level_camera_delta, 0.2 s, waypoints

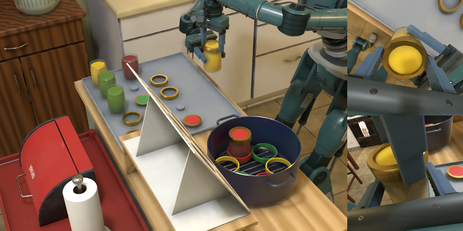R 97 979 1652, 43 20 -88, -90 -2 -44, 67. L 94 933 1657, -2 100 -1, -71 0 70, 71. Base. Camera 1141, -3 60 80, 100 5 0

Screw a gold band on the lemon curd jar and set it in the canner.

R497496499500479498488 L502502502500558499487
